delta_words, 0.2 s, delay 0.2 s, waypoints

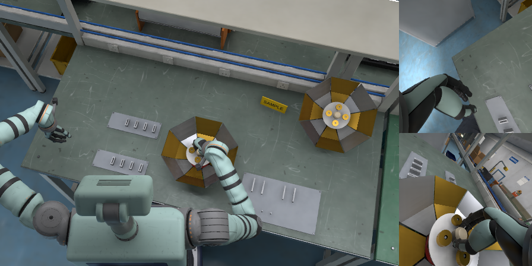R -22 1605 642, -2 100 -1, -50 0 87, 22, tips 14 21 105, 21 55 106, 6 56 105. L -543 1501 662, 60 80 -1, 80 -59 15, 16, tips 13 -25 105, 20 -54 105, 6 -54 106. Base. Camera 1718, -1 91 41, 100 1 0

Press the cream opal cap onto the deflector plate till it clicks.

R down 1 open 9t500495500i500505500m500505500 L left 1 away 1 tipaway 0 close 1t499500500i500501500m500500500
